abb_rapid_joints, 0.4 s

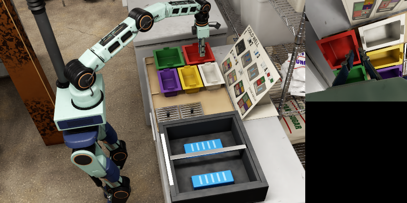R joints -32 66 -10 41 9 73 25, 637 328 132, 1 0 -100, -1 -100 0, 20. Torso joints 431. Base. Camera 290 -1151 1316, 2 70 -72, 99 -12 -9
MoveAbsJ [-31.8,66.2,-9.8,41.1,9.3,72.6,25.5], vmax, fine, tool0;
g_MoveTo 20.5;
Set_torso [431.1];
Set_base [0.0,0.0,0.0];

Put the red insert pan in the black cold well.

MoveAbsJ [-31.8,68.9,-9.5,41.9,9.2,69.8,25.0], vmax, fine, tool0;
Set_base [-0.1,0.0,0.0];
